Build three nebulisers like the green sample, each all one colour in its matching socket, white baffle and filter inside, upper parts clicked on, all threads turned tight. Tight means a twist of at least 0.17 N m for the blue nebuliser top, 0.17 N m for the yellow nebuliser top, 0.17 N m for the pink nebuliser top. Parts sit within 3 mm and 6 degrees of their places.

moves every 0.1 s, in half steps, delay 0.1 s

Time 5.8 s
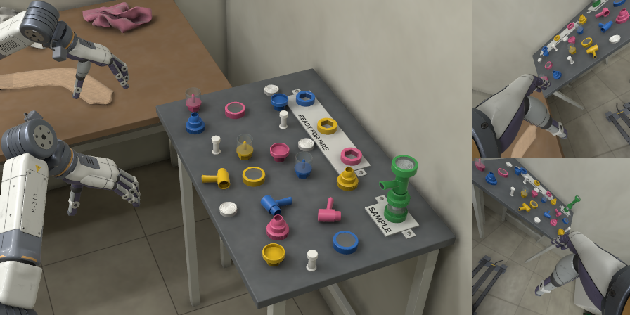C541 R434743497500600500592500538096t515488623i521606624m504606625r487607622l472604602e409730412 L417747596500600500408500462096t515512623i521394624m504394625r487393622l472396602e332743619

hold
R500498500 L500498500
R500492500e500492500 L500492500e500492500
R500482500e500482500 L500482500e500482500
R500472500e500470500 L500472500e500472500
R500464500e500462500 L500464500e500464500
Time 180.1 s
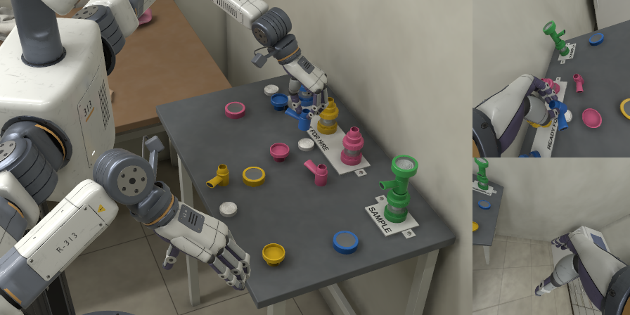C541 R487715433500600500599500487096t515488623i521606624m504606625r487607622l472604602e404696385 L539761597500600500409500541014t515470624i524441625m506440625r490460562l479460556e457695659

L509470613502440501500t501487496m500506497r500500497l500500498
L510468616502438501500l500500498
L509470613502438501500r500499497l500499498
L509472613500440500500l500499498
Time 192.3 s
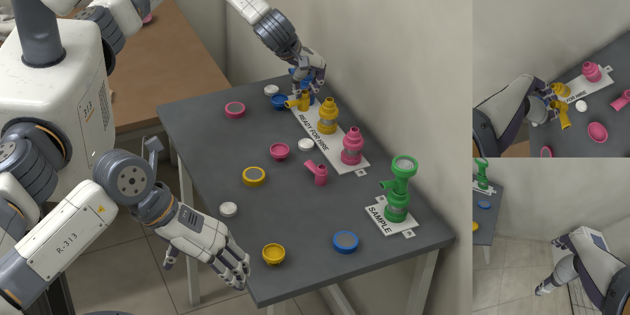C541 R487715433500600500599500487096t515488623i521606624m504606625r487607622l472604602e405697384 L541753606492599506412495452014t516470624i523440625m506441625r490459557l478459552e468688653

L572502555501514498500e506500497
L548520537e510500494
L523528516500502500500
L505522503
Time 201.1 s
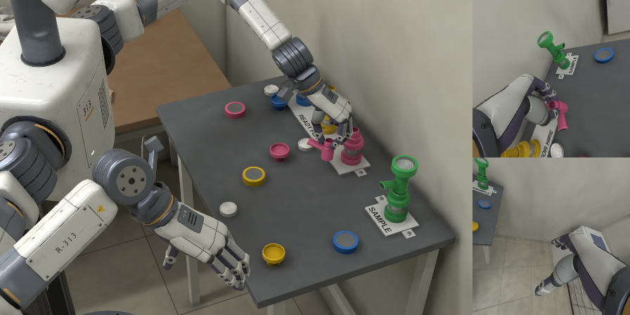C541 R487715433500600500599500487096t515488623i521606624m504606625r487607622l472604602e404696384 L554763574500600500403500522014t515471624i524442625m506441625r490459562l479460556e481691643

L551444548500414500500l500500498e527474469
L553450549502416501500r500499497l500500498e529476466
L549466547502428501500e531482462
L544484544500442500500r500499497l500499498e529494466
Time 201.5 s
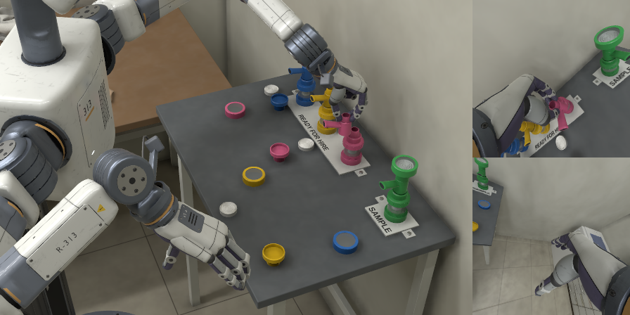C541 R487715433500600500599500487096t515488623i521606624m504606625r487607622l472604602e404697385 L564753583500600500405500468014t515471624i523442625m506441625r490459559l479460553e486687637

L530506529500464500500e520502477
L515520513500484500500e512506486
L504520505t501486496r500499498l500499499
hold
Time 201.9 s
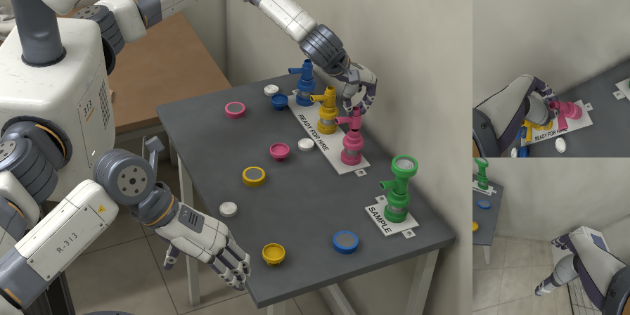C541 R487715433500600500599500487096t515488623i521606624m504606625r487607622l472604602e404696385 L568755587500600500412500453014t515471624i523442625m506441625r490458557l478459552e489687634

hold
hold
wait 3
L500500500502500501500
L503500499505500503500
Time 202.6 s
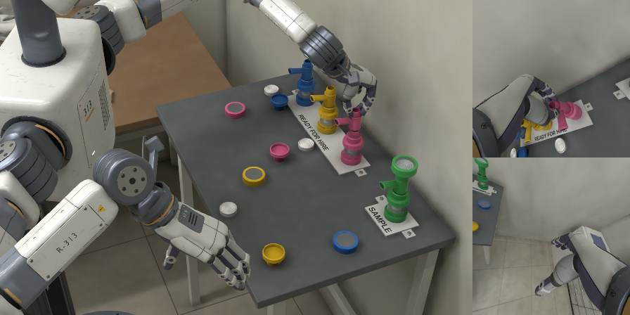C541 R487715433500600500599500487096t515488623i521606624m504606625r487607622l472604602e404697384 L568755587500600500412500453014t515471624i523442625m506441625r490458556l478458551e489688634

L504500498507502504500
L505502496509502505500
L504504498
L501508498
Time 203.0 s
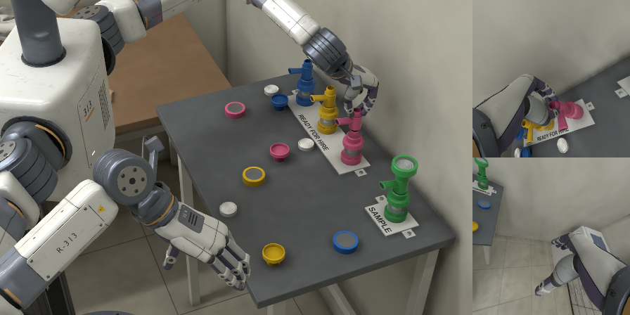C541 R487715433500600500599500487096t515488623i521606624m504606625r487607622l472604602e404697385 L569756586497600505411500454014t515471624i523442625m506441625r490458556l478458551e491687631

L499510502
L499512502
L500512500
L500514500
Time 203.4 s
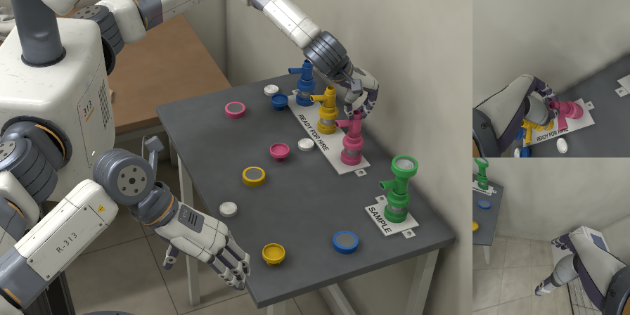C541 R487715433500600500599500487096t515488623i521606624m504606625r487607622l472604602e404697384 L569758587497600505411500454014t515471624i523442625m506441625r490458556l478458551e491688631

L500510500
hold
hold
L500506500
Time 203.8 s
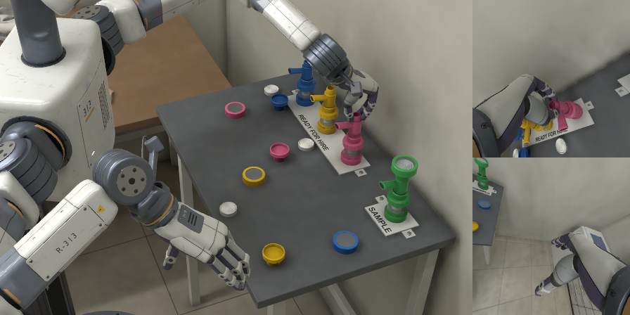C541 R487715433500600500599500487096t515488623i521606624m504606625r487607622l472604602e404697384 L569759587497600505411500454014t515471624i523442625m506441625r490458556l478458551e491689631

L500510500
L500514500
L500518500
L500522500
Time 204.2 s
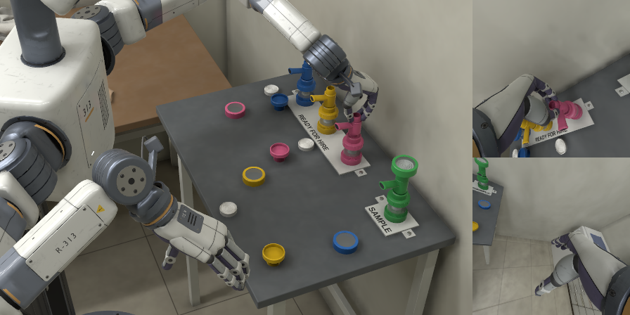C541 R487715433500600500599500487096t515488623i521606624m504606625r487607622l472604602e404697385 L569759587498600505411500454014t515471624i523442625m506441625r490458556l478458551e491689631

L499524502501500503500
L499524502
L499528502
L499532502
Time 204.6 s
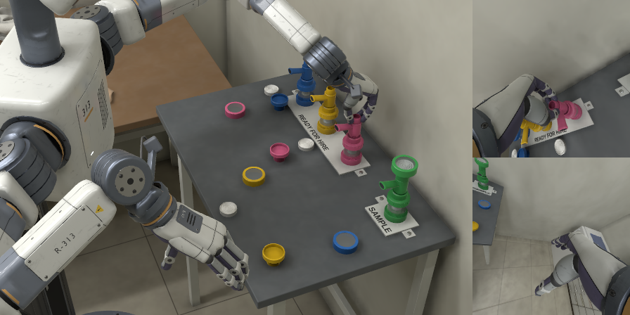C541 R487715433500600500599500487096t515488623i521606624m504606625r487607622l472604602e404696385 L569760586498600506411501454014t515471624i523443625m506442624r490458556l478458551e492690630

L499536502
L498540503
L498544503
L496540502
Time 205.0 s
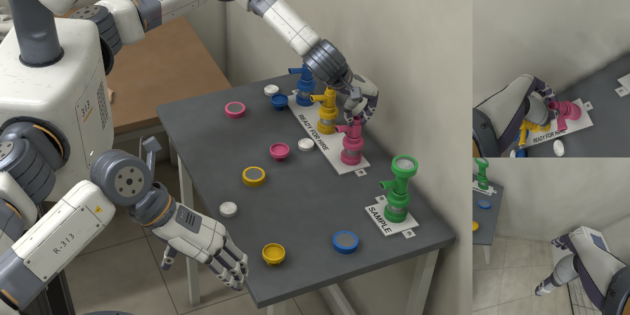C541 R487715433500600500599500487096t515488623i521606624m504606625r487607622l472604602e404697385 L569762586499600506411501454014t515472624i523443624m506442623r490458556l478458551e492691630

L496546502
L496550502
R510502503 L508506502499500502500
hold
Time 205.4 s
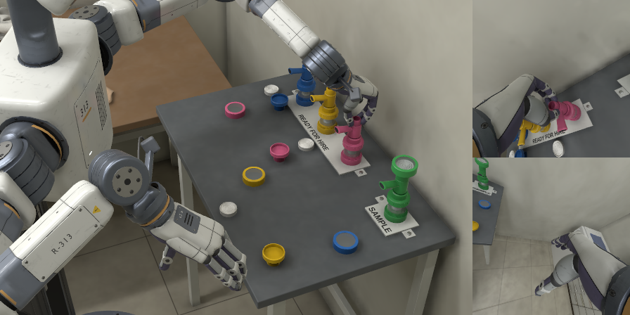C541 R486715433501600500599499487096t515488623i521606624m504606625r487607622l472604602e404696384 L569762586499600506411502454014t515472624i523444624m505443623r490458556l478458551e492691630

hold
hold
hold
hold
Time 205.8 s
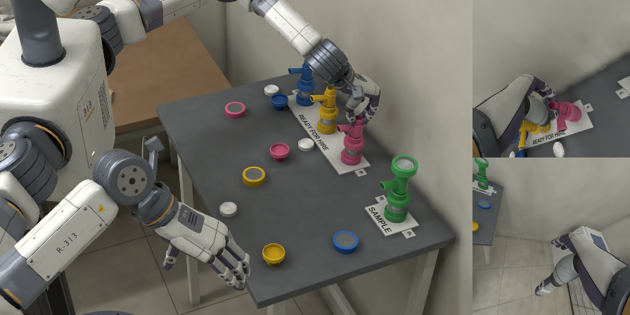C541 R487715433500600500599500487096t515488623i521606624m504606625r487607622l472604602e405697385 L570761586499600505411501454014t515472624i523443625m506442624r490458556l478458551e492691630

hold
L502506501
L500504500
hold
L500504500
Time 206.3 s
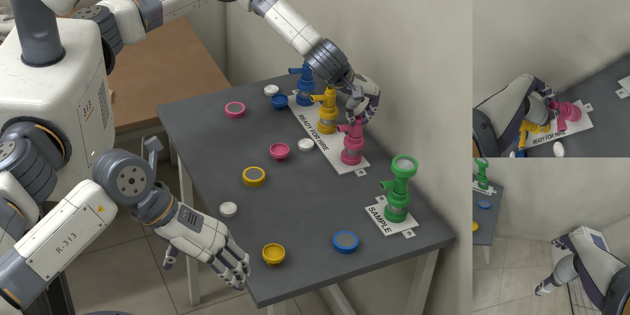C541 R487715433500600500599500487096t515488623i521606624m504606625r487607622l472604602e404697385 L570761586499600505411501454014t515472624i523443625m506442624r490458556l478458551e492691630

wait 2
L500502500t501493499i500504499m500503499
L500500500t500501500i500501500m500501500
Lt500502500i500498500m500498500
L500498500t500504500i500495500m500496500
L500488500t500509500i500485500m500486500r500501502l500501501
L499474502t500520499i500475500m500476500r500503503l500500503
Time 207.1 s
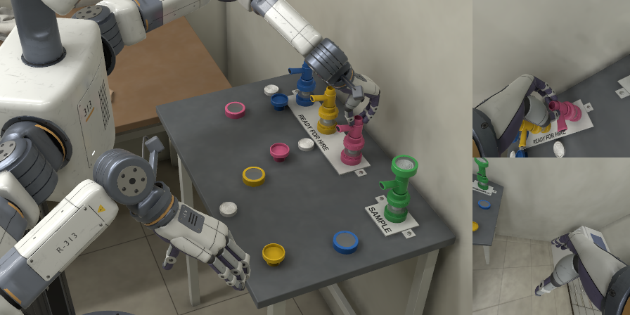C541 R487715433500600500599500487096t515488623i521606624m504606625r487607622l472604602e404697384 L570761586498600505411501454021t515475624i524440625m506439624r490458556l478458551e492691630

L488468514501498498500t500515500i500480500m500480501r500502506l500501504
L471470530500496500500t500507500r500501504
L452474551500486500500r500500503l501502505e461484544
L438474568498474499500m501499500r500500502l501502503
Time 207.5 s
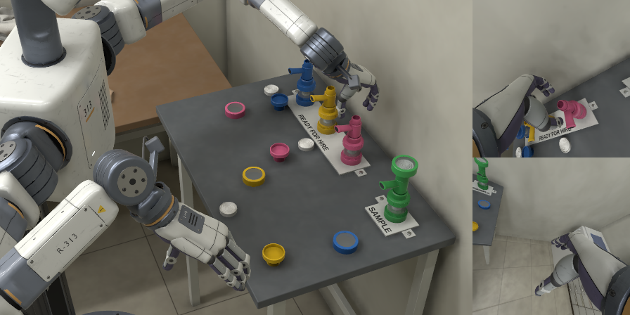C541 R488715433500600500599500487096t515488623i521606624m504606625r487607622l472604602e404697385 L566755590499600505412501452058t515491624i524417625m506417625r490460561l478459555e489689634

L433482577498466499500r500500502l501501503
L433490577498462499500r500500502
L436496576499460502500r500500502
L437502577499458502500r500500502l500500501
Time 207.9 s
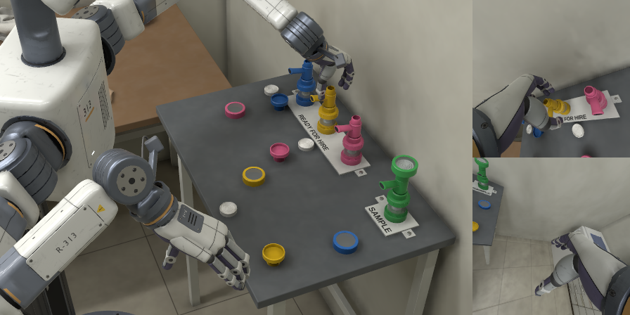C541 R487715433500600500599500487096t515488623i521606624m504606625r487607622l472604602e404697385 L553752605499600504426502433058t515490624i524417625m507416625r490460564l479461559e479688644

L438504575500460500500e450508538
L437504577498458499500e450510536
L437502577498458499500e444510537
L437506577500460500500
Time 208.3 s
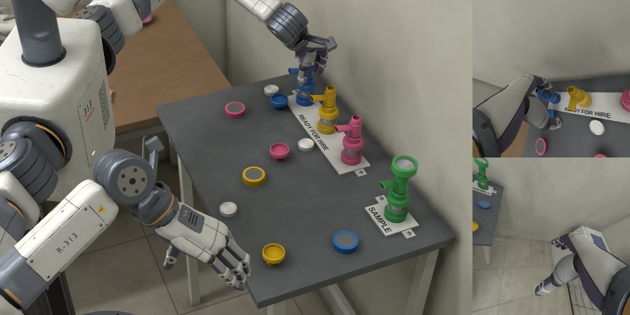C541 R487715433500600500599500487096t515488623i521606624m504606625r487607622l472604602e404696385 L541752620499600502448501415058t515490624i524417625m507416625r490460566l479461560e469690652

L438512575500460500500
L441520575500460500500
L444534569500460500500
L450548563500460500500
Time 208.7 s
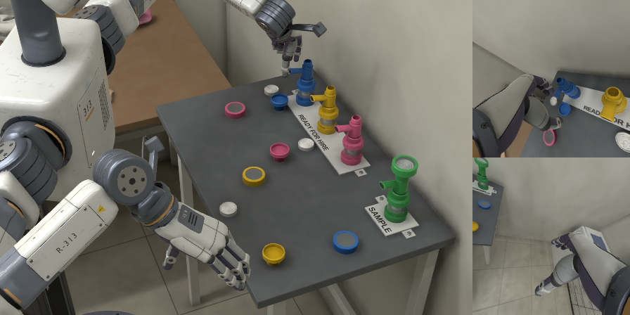C541 R487715433500600500599500487096t515488623i521606624m504606625r487607622l472604602e404696385 L529755635499600501473501404058t515490624i524417625m507416625r490460566l479461560e458694659

L464568546498460499500
L481582529499462497500
L500592507501468498500e543502481
L512588491500476500500
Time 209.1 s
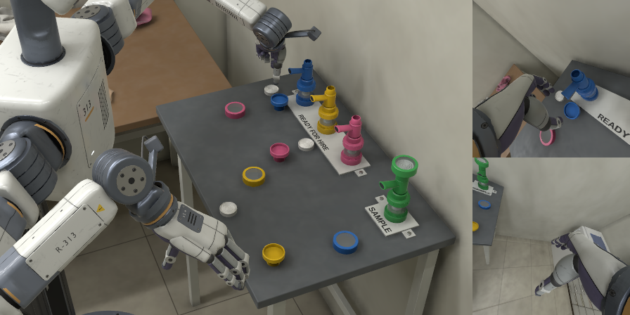C541 R487715433500600500599500487096t515488623i521606624m504606625r487607622l472604602e404696385 L522769643500600500500500400058t515490624i524417625m507416625r490460566l479461560e454698660

L517568487500486500500
L510546490
L503522495
hold
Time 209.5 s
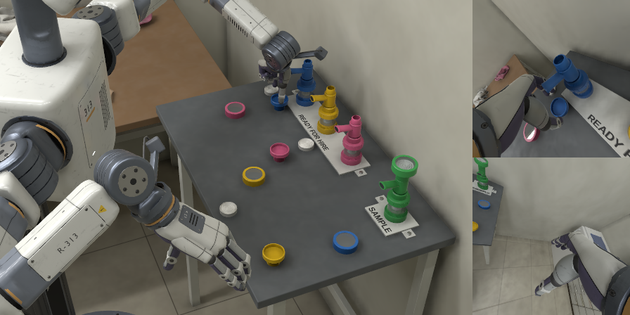C541 R488715433500600500599500487096t515488623i521606624m504606625r487607622l472604602e404696385 L525782641500600500508500400058t515490624i524417625m507416625r490460566l479461560e464699656

hold
hold
hold
L503510499t500495500i500505500m500505500
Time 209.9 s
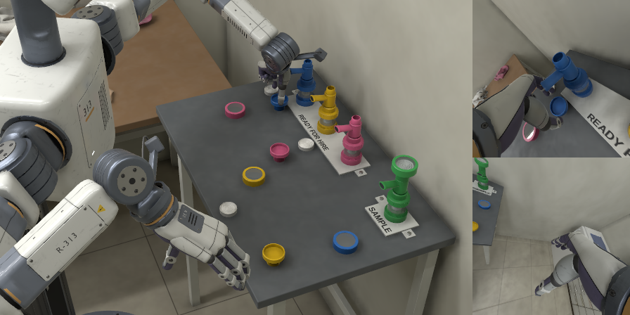C541 R487715433500600500599500487096t515488623i521606624m504606625r487607622l472604602e404696385 L525782641500600500508500400058t515490624i524417625m507416625r490460566l479461560e464699656

L501518498
L500524500t500495500i500505500m500505500
L500522500t500496500i500505500m500505500
L500516500t500496500i500505500m500505500
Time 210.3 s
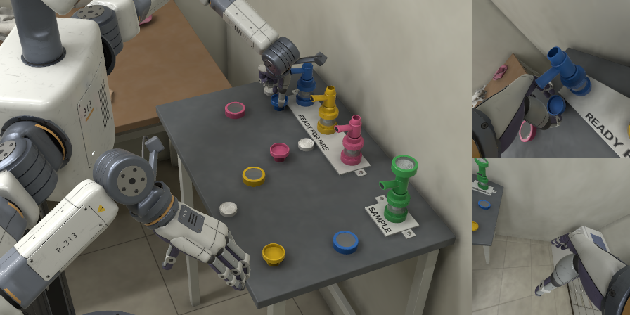C541 R487715433500600500599500487096t515488623i521606624m504606625r487607622l472604602e404696385 L525785641500600500508500400048t515485624i524422625m507422625r490460566l479461560e465699655

L500504500t500496500i500505500m500505500
L499488502t500501500i500499500m500502500
L495474504t500495499i500501500m500502499
L490450513500506500500t501489498i499504499m500504498r500499498l501500497
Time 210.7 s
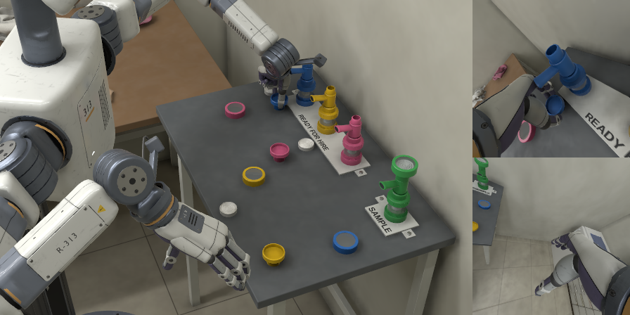C541 R487715433500600500599500487096t515488623i521606624m504606625r487607622l472604602e404696385 L525784641500600500508500400044t515484624i524425625m507425626r490460566l479461560e464699656

L483426522500514500500t501484497i499507499m499506498r500500497
L481406529500522500500t501486498
L487398531500528500500t501486498i499508499m500508498r500500497l501500497
L506396526500530500500r500500497
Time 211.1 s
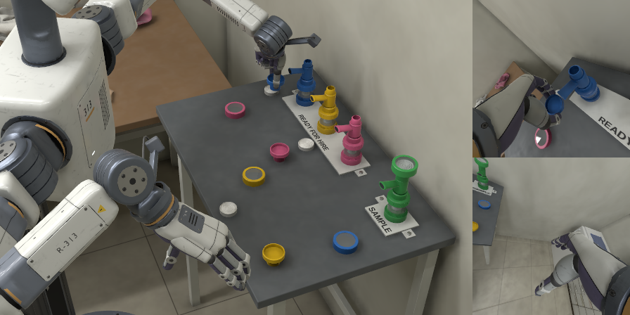C541 R487715433500600500599500487096t515488623i521606624m504606625r487607622l472604602e404696384 L522767646500600500495500400041t515482624i524425625m506425625r490460562l479461556e451698661

L528400520500530500500
L558416508500530500500r500500497l500500498
L580438497502530501500e538474485
L588462491502526501500e556470479
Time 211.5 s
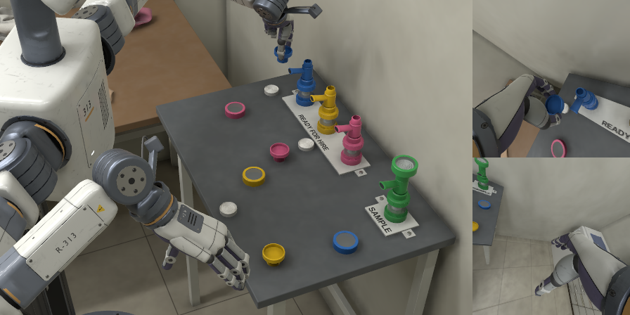C541 R487715433500600500599500487096t515488623i521606624m504606625r487607622l472604602e404696384 L531750649500600500474500403041t515482624i524426625m506426625r491460559l479461553e450696662

L582480489500520500500m500507499r500499498l500499498e558474475
L554504494
L525518496501504498500
L507518500t500486498r499499499l500499499
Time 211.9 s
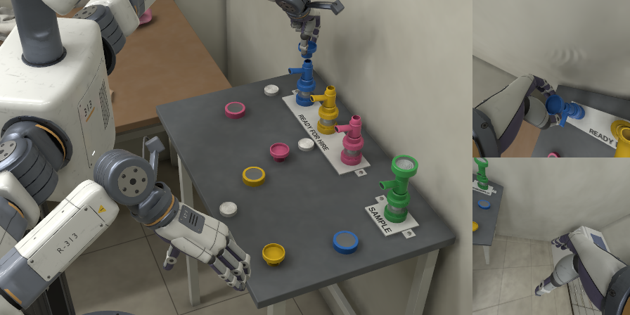C541 R488715433500600500599500487096t515488623i521606624m504606625r487607622l472604602e404696385 L543750647499600500466500406041t515482624i524426625m506426625r491459557l479460552e459693658

L500508500
hold
Li500507499r500498499l500499500
hold
hold
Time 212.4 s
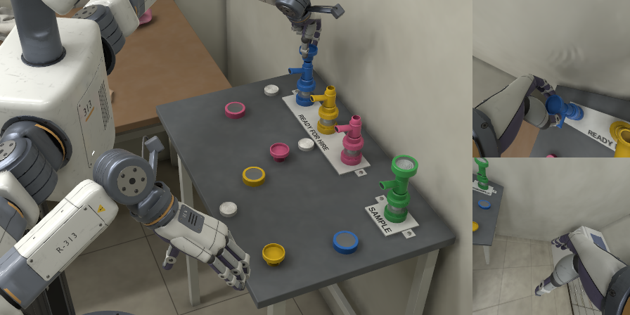C541 R487715433500600500599500487096t515488623i521606624m504606625r487607622l472604602e404696385 L543751647500600501466501406041t514482624i524426625m506426626r490458556l478458551e459693658

hold
hold
L500502500
L503504499501500498500
L503508499t502485498
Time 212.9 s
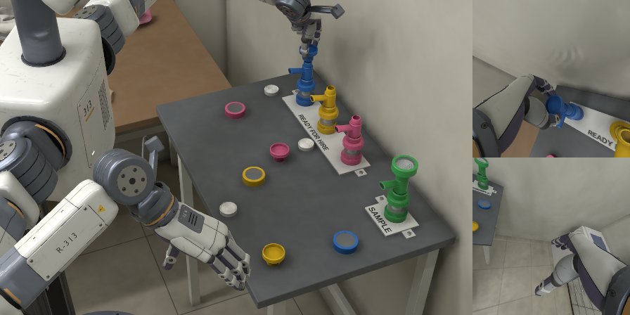C541 R487715433500600500599500487096t515488623i521606624m504606625r487607622l472604602e404696384 L543751647500600501466501406041t514482624i524426625m507426626r490457556l478458551e459693658

L500510500
L500510500
L500510500
L500510500
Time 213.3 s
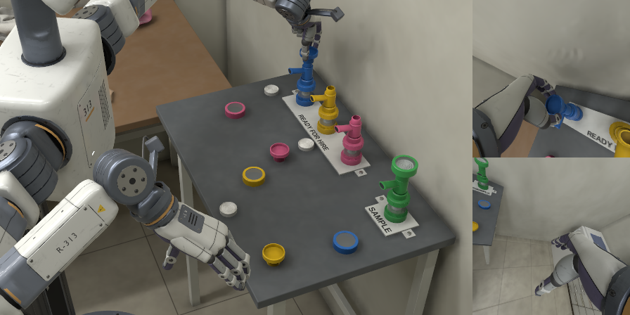C541 R487715433500600500599500487096t515488623i521606624m504606625r487607622l472604602e404696384 L543753647501600501465501406041t515482624i524426625m507426626r490457556l478458551e459693658

L500512500
L500512500
L500510500
L500510500
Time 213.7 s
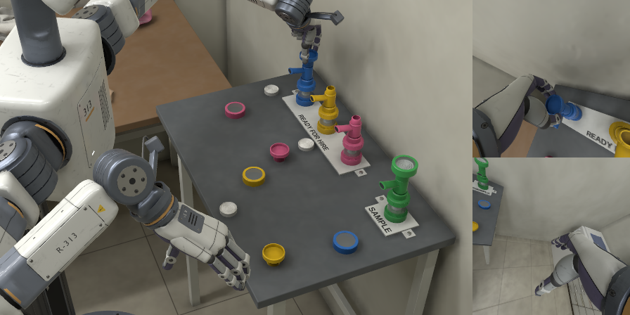C541 R487715433500600500599500487096t515488623i521606624m504606625r487607622l472604602e404696384 L543755647501600501466501406041t515482624i524426625m507426626r490457556l478458551e459694658

L500508500
hold
L500500500
hold
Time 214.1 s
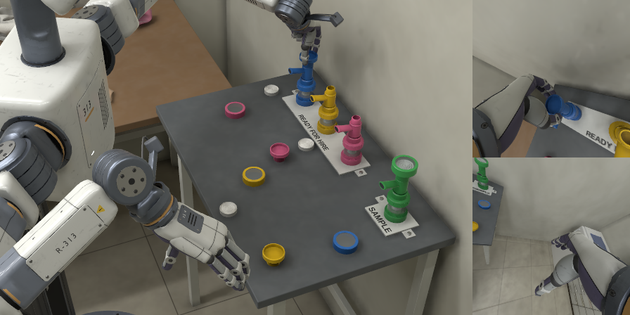C541 R487715433500600500599500487096t515488623i521606624m504606625r487607622l472604602e404696384 L543756647501600501465501406041t515482624i524426625m507426626r490457556l478458551e460694658

hold
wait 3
L499502502t502491499i499505500m500505499
L499504502t500498500i500501500m500501500
Lt500502500i500498500m500498500
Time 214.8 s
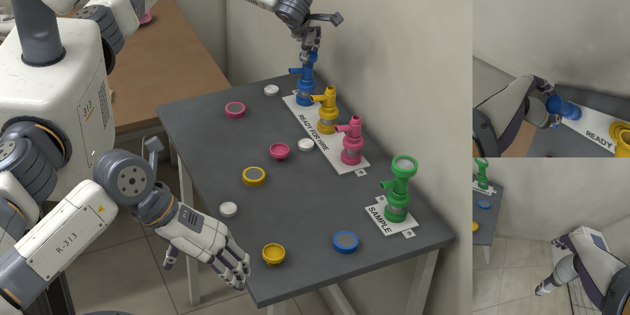C541 R487715433500600500599500487096t515488623i521606624m504606625r487607622l472604602e404696384 L543756647501600501465501406043t515483625i524426626m507425626r490457556l478458551e459694658

L500500500t500503500i500496500m500496500
L500488500t500506500i500493500m500493500r500500501l500500501
L500474496t500513500i500487500m500487500r500502504l501502503
L497462473500504500500t500510500m500490500r500501503l500501503
L490460446500508500500t500506500i499494500r500502506l501502505
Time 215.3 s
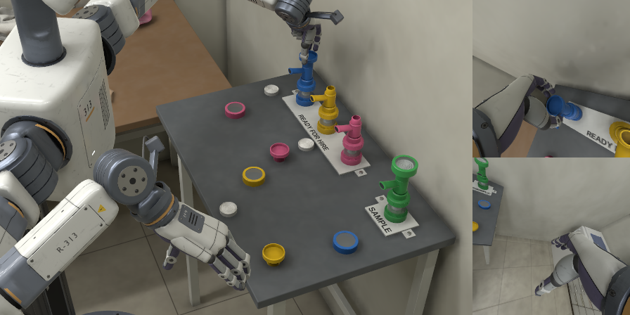C541 R488715433500600500599500487096t515488623i521606624m504606625r487607622l472604602e404696385 L543753646501600501465501406062t515492625i524415626m507415626r490458558l478459553e459693658

L485478413500516500500t500501500l500501503
L482500395500526500500r500500504
L481516388499534502500r500500502l500500502e519494490
L481520392499540502500r500500502e520492489
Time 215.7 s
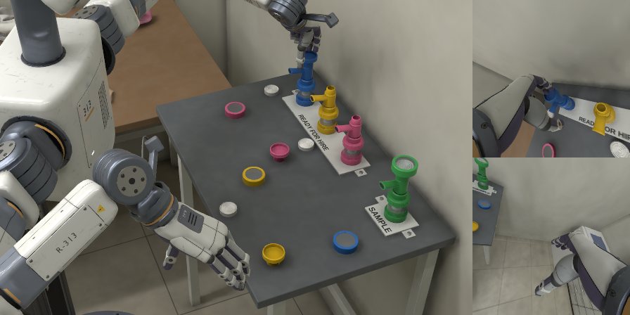C541 R487715433500600500599500487096t515488623i521606624m504606625r487607622l472604602e404696385 L540749629501600501453501412068t515495625i524412626m507412626r490459563l478461557e462692656

L482520395499540502500r500500502e524492486
L482520395498542499500r500500502l500500502e524496486
L481520397498542499500e530496480
L481522397499542502500l501500501
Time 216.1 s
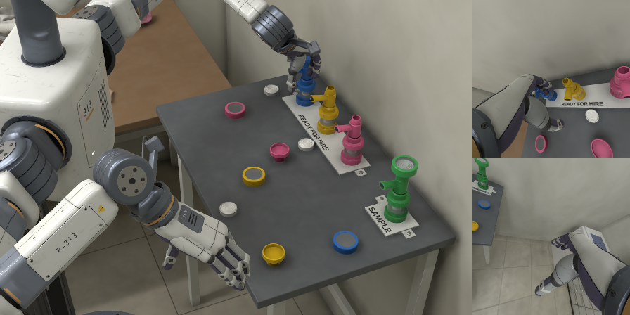C541 R487715433500600500599500487096t515488623i521606624m504606625r487607622l472604602e404697385 L537753611501600501433501425068t515495625i524412626m507412626r490459565l478461559e466691654

L481522397499542502500
L482522395499542502500
L482520395498542499500e545496466
L481520397498540499500e547494462
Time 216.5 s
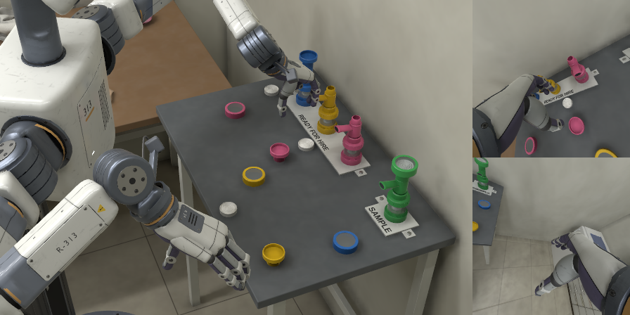C541 R487715433500600500599500487096t515488623i521606624m504606625r487607622l472604602e404696385 L533758587500600500413501451068t515495625i524412626m507412626r490459566l479461559e476691647

L481520397500540500500e549496459
L481522397499542502500e550502448
L482522395499542502500e549502450
L483520396499542502500e549504447
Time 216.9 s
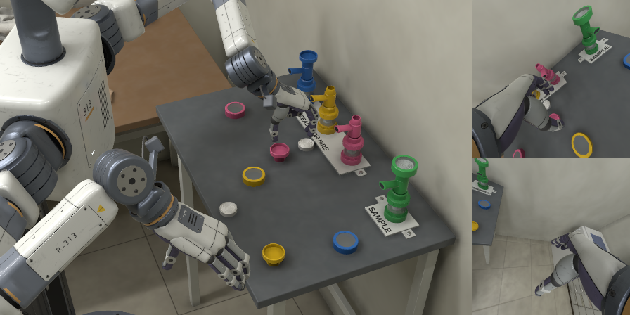C541 R487715433500600500599500487096t515488623i521606624m504606625r487607622l472604602e404697385 L529762567500600500403500477068t515495625i524412626m507412626r490459566l479461559e486690638

L482520395500542500500e549508443
L482520395498542499500e547506435
L480520394498542499500
L481520397500540500500
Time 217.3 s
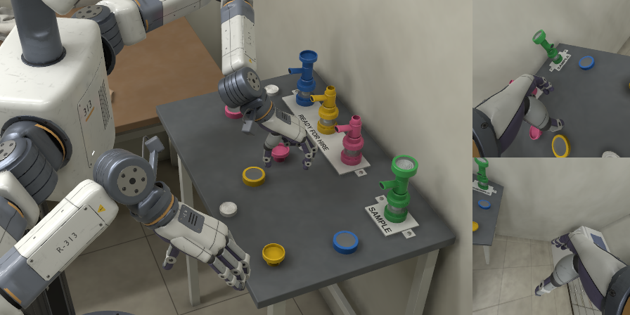C541 R487715433500600500599500487096t515488623i521606624m504606625r487607622l472604602e404697385 L525766546500600500400500506068t515495625i524412626m507412626r490459566l479461559e495691625

L481522397500542500500e539508428
L482520395499542502500
L481522392499540502500
L481528392498536499500
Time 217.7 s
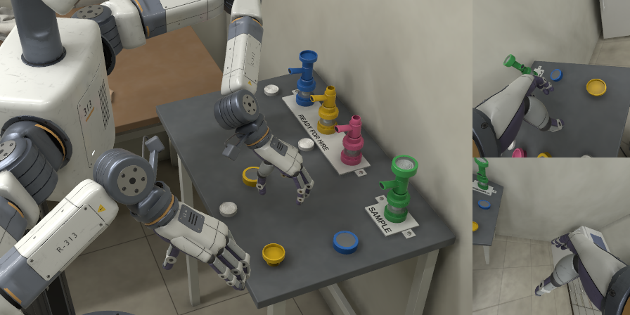C541 R487715433500600500599500487096t515488623i521606624m504606625r487607622l472604602e404696385 L521770525499600500406499534068t515495625i524412626m507412626r490459566l479461559e503694610

L481540400498528499500e526526414
L485548413498518499500
L488548445500510500500
L495538476
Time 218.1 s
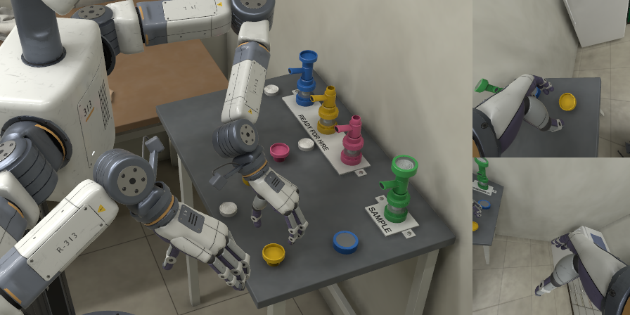C541 R487715433500600500599500487096t515488623i521606624m504606625r487607622l472604602e404696385 L518777508500600500413500549068t515495625i524412626m507412626r490459566l479461559e507698598

L499522495
L500508500
hold
hold
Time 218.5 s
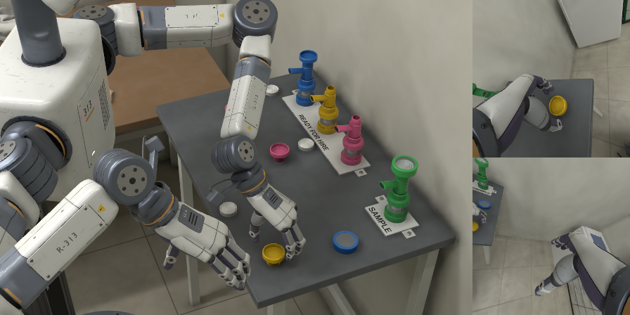C541 R487715433500600500599500487096t515488623i521606624m504606625r487607622l472604602e404696384 L518782505500600500414500551068t515495625i524412626m507412626r490459566l479461559e507702594

hold
hold
hold
L502508501t500497500i500503500m500505500
L500518500
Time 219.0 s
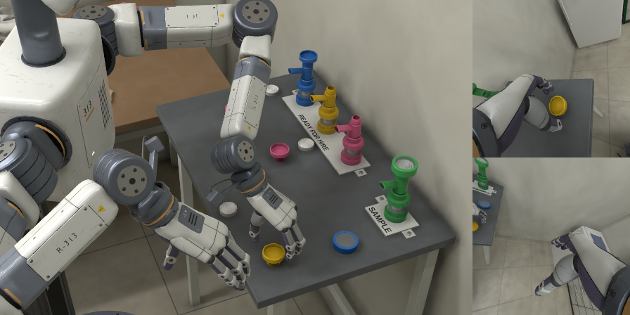C541 R487715433500600500599500487096t515488623i521606624m504606625r487607622l472604602e404697385 L518782505500600500414500551068t515495625i524412626m507412626r490459566l479461559e507702594

L500524500t500497500i500503500m500505500
L500522500t500497500i500504500m500506500
L500514500t500497500
L500506500t500497500i500504500m500506500
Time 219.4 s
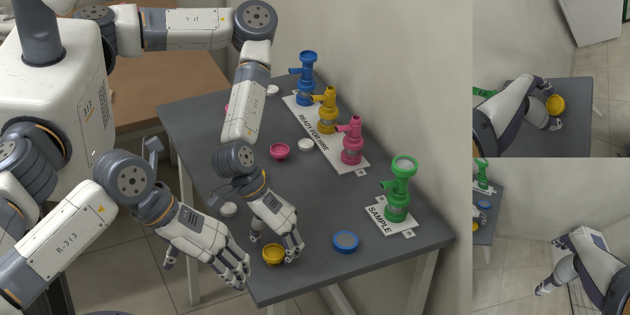C541 R487715433500600500599500487096t515488623i521606624m504606625r487607622l472604602e404697385 L518786505500600500414500550059t515491625i523416626m507419626r490459566l479461559e507706594

Lt500497500i500504500m500506500
Lt500497500i500504500m500506500
Lt500496500i500505500m500506500
L500498500t500496500i500505500m500506500
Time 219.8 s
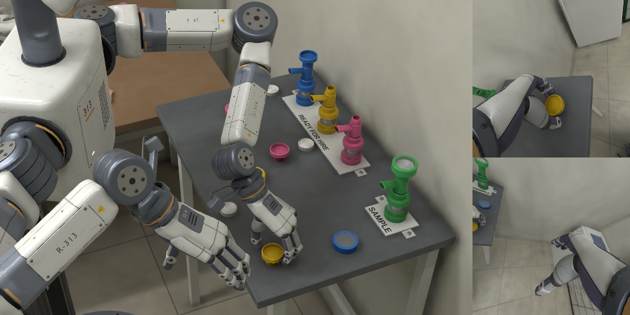C541 R487715433500600500599500487096t515488623i521606624m504606625r487607622l472604602e404697385 L518787505500600500414500550049t515488625i523421626m507426626r490459566l479461559e507706594

L500486500t500496500i500506500m500506500
L501472505t500500499i500506499m500501499e500476512
L510452527i500506500e496460535
Re498500499 L518440554500498500500i500506500e489450560
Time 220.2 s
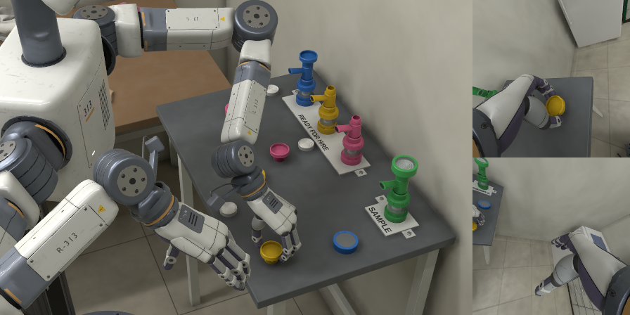C541 R487715433500600500599500487096t515488623i521606624m504606625r487607622l472604602e404697385 L518783505500600500414500551044t515488624i523428625m507429626r490459566l479461559e507702596

L526442579499496502500t500494500i500501500m500503499e478450582
L532452597499494502500t501488500i500502499m500506499r500500498l500500498e468458599
L534462605500492500500t501482498i499504498m499508498r500500497e460468602
L535466608500492500500i499506498l500500497e453470598
